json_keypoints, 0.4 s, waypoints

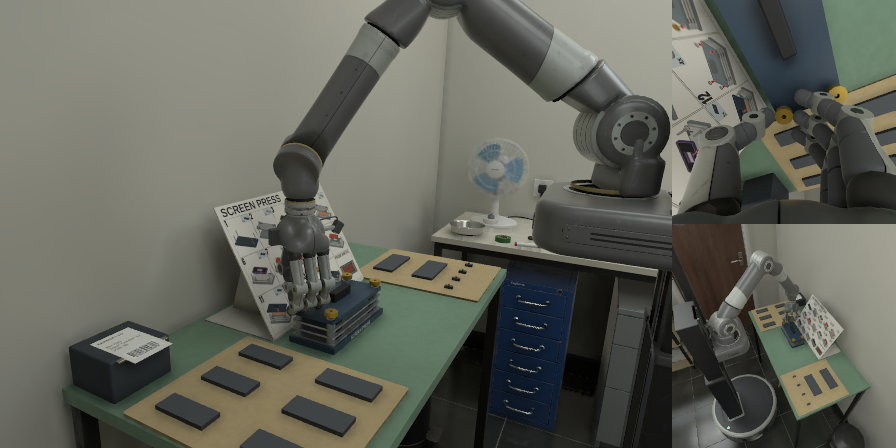R 577 204 98, 0 0 -100, -88 48 -1, 24, tips 0 -25 176, 30 22 178, 0 23 179, -30 23 178. Base. Camera 89 968 481, 46 -85 -24, -88 -48 2
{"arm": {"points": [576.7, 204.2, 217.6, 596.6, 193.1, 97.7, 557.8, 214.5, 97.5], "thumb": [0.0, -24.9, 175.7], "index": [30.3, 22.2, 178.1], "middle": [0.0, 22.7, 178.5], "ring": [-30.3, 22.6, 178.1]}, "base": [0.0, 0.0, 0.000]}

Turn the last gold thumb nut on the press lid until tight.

{"arm": {"points": [576.3, 204.5, 217.5, 587.8, 198.0, 97.6, 565.7, 210.3, 97.5], "thumb": [0.0, -8.2, 169.2], "index": [30.3, 13.7, 175.0], "middle": [0.0, 13.0, 174.9], "ring": [-30.3, 14.1, 175.0]}}
